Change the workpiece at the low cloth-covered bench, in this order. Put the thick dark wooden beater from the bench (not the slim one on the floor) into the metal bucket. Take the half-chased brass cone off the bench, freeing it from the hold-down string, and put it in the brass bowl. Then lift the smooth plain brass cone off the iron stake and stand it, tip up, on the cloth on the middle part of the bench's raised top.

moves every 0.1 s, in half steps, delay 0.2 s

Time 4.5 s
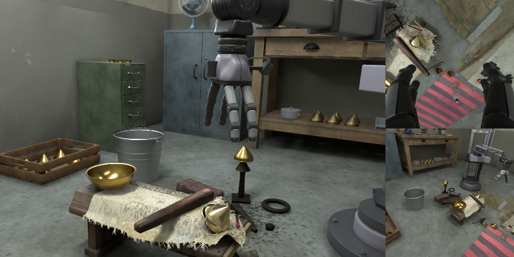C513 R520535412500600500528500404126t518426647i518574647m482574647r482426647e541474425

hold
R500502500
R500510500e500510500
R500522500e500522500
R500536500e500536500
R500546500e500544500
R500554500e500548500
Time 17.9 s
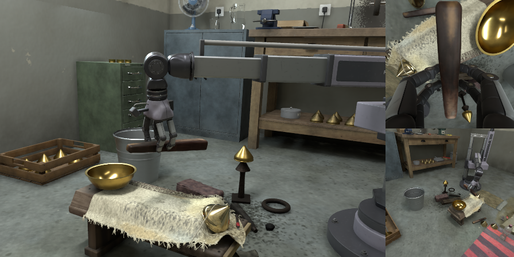C513 R477567493503599515439490579029t519478646i518523646m482523646r482477646e500506487

R472498611500512513500
R470498612499512514500
R472498608499512514500
R472496611499514514500
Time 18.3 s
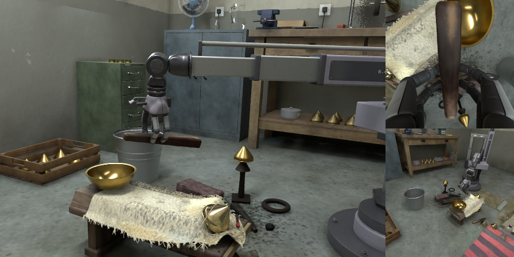C513 R470567516494599514448485584029t519478646i518523646m482523646r482477646e499506507

R471496609499514514500
R471496609499512514500
R471496607497512513500
R472496608497512513500
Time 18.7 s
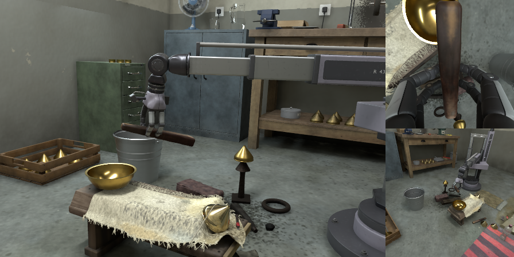C513 R464567538485598513458482589029t519478646i518523646m482523646r482477646e498506528

R472494608497514513500
R472494608497514513500
R472494611497512513500
R472492611496512514500
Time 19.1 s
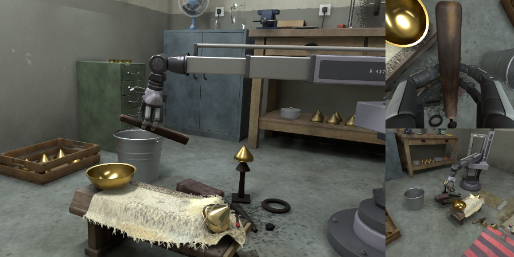C513 R458566560477597512468481593029t519478646i518523646m482523646r482477646e497506548

R472492611496512514500
R470492612496512514500
R470492612495512512500
R472492608495512512500
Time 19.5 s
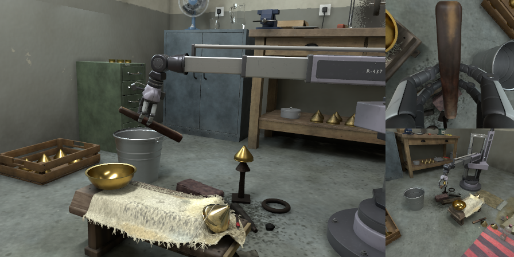C513 R452564583469594511478481596029t519478646i518523646m482523646r482477646e495506568

R471490609495512512500
R472490611496512514500
R471490609495512512500
R472488608495512512500
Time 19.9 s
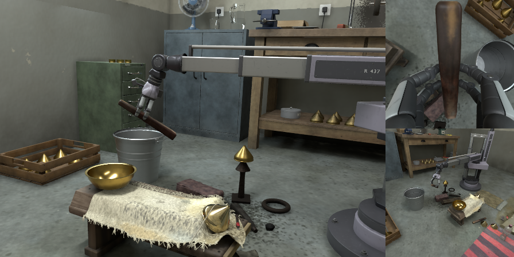C513 R446563606461592510488484598029t519478646i518523646m482523646r482477646e493506590

R471488609493512514500
R472488611493512514500
R471490609493512514500
R472488611493512514500
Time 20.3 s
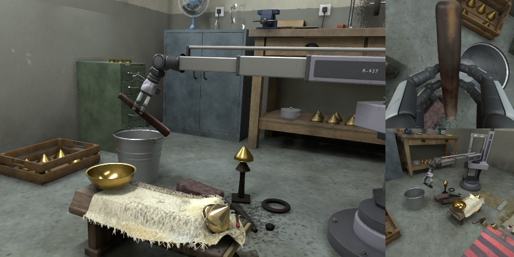C513 R439560628453588510498488599029t519478646i518523646m482523646r482477646e490506611

R472488608493512514500
R473486602492510512500
R475488598493510511500
R481490581494508508500
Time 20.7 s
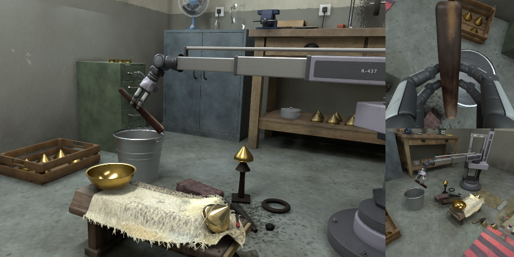C513 R433558650446584509507493600029t519478646i518523646m482523646r482477646e488506632

R486492558495506507500m500461479
R492494528
hold
hold
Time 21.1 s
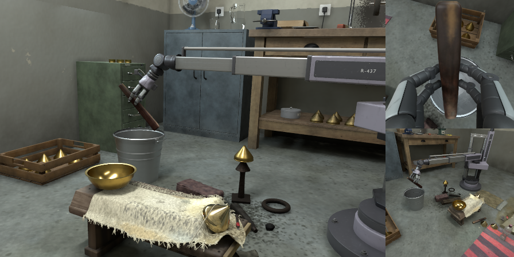C513 R429556667441580508513499599029t519478646i518523646m482523646r482477646e486506648

hold
R497498505
R490498513500500500500
R482498525
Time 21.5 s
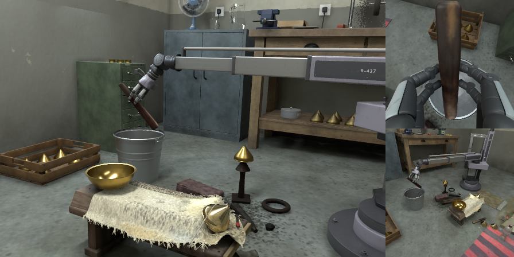C513 R428555668440580509513499599029t519478646i518523646m482523646r482477646e486506649

R477498529500500503500
R479498528
R484498518
R492500509
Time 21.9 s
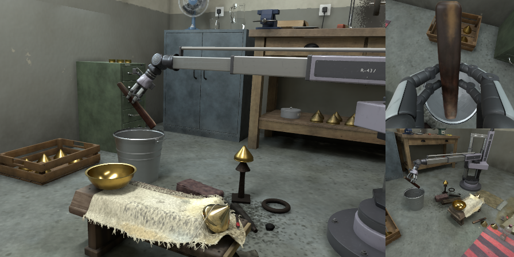C513 R424555673439579509513499599029t519478646i518523646m482523646r482477646e483506653

hold
hold
hold
hold
hold
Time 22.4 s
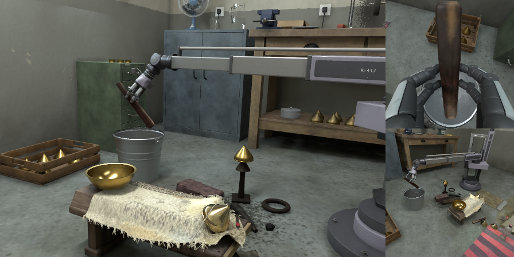C513 R423555675439579508513499599029t519478646i518523646m482523646r482477646e481506656

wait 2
R500502497
R500508497e502512499
R500518500e502520499
R501528502e501530502
R500536500t500524490e500538500
R500544500e497542500
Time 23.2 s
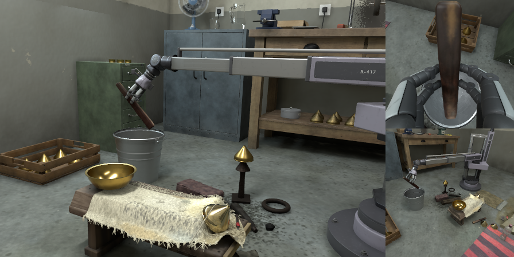C513 R423556675439579508513500599029t519478646i518523646m482523646r482477646e481508655

R500554500e496546501
R500558500e496548501
R502556499e496548501
R502554499e497546500
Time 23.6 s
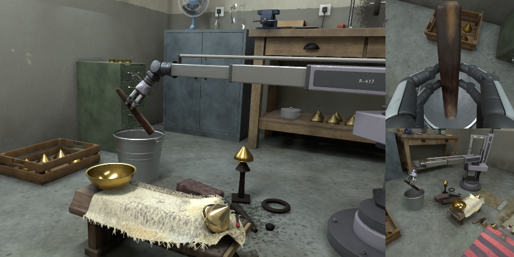C513 R423565675440579508513499599029t519478646i518523646m482523646r482477646e480516655

R500554500e498546501
R500554500e498548501
R500552500e498546501
R501554502e500548500
